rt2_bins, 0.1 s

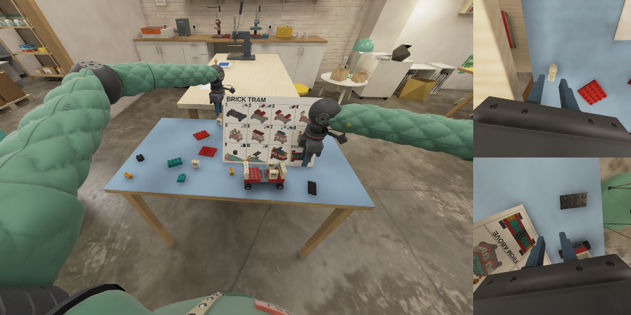R 625 -214 92, 0 0 -100, -100 8 0, 29. L 1000 206 84, 0 0 -100, -97 22 0, 29. Base. Head 6 43. Camera 147 7 539, 72 8 -69, 11 -99 0

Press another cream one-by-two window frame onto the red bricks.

0 128 128 128 128 128 128 187 128 128 128 128 128 128 187 128 128 128 128 128
